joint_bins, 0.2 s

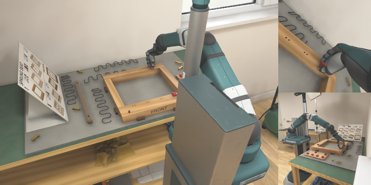R joints -90 52 66 26 1, 42 732 74, -1 -1 -100, 1 100 -1, 17, tips 15 30 125, 21 62 125, 4 62 125. Torso joints 569. Base. Camera -474 -414 830, 28 74 -61, 93 -36 -1

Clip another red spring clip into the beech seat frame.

128 126 128 130 128 71 128 123 128 128 133 128 128 133 128 128 128 128 128
